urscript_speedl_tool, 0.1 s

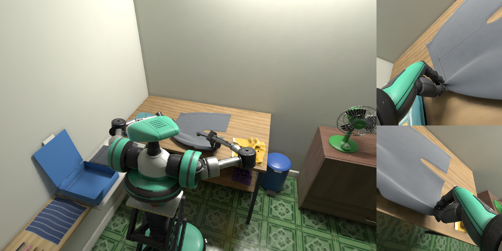R 156 1157 1215, 0 100 -1, 41 1 91, 0, tips 15 39 124, 20 52 126, 4 52 125, -12 47 122, -28 49 110. L -194 1177 1468, 0 100 0, -36 0 -93, 1, tips 16 -37 125, 22 -53 126, 5 -54 126, -13 -48 122, -28 -49 109. Base. Camera 1238, -2 61 79, 100 3 0

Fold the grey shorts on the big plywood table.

speedl(in_tool([-0.003, -0.060, -0.021, 0.00, 0.00, 0.00]), a=5) # right
rq_move(255) # right
set_thumb([0.000, 0.000, 0.000]) # right
set_index([0.000, 0.000, 0.000]) # right
set_middle([0.000, 0.000, 0.000]) # right
set_ring([0.000, 0.000, 0.000]) # right
set_little([0.000, 0.000, 0.000]) # right
speedl(in_tool([0.002, 0.063, -0.006, 0.00, 0.00, 0.00]), a=5) # left
rq_move(255) # left
set_thumb([0.000, 0.000, 0.000]) # left
set_index([0.000, 0.000, 0.000]) # left
set_middle([0.000, 0.000, 0.000]) # left
set_ring([0.000, 0.000, 0.000]) # left
set_little([0.000, 0.000, 0.000]) # left
set_base([0.000, 0.000, 0.00])
